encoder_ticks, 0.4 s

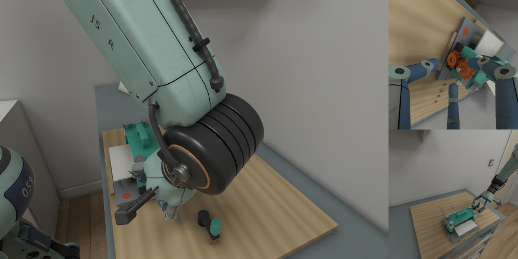R joints 42 44 94 30 73 -147, 378 -203 939, -7 64 -77, 9 77 63, 51, tips 0 -33 146, 29 17 147, -29 17 147. Torso joints 313. Base. Camera 308 -504 1237, 37 79 -49, 91 -41 3
2523,2553,3123,2389,2874,377,51,0,-33,146,29,17,147,-29,17,147,313,0,0,2048

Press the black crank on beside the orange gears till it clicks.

2477,2528,3097,2296,2852,813,49,0,-32,146,28,16,147,-29,17,147,313,0,0,2048
